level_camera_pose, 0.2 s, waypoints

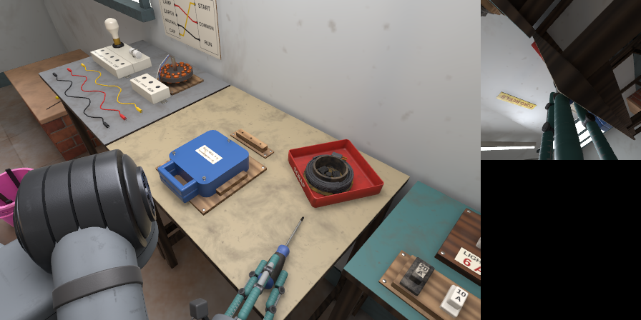R 45 571 281, 50 8 86, -5 100 -6, 38. Base. Camera 594, -3 68 73, 100 4 0
R511643320550508586495600494038 B500500500

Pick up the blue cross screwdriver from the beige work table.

R511643319550508586495600494000
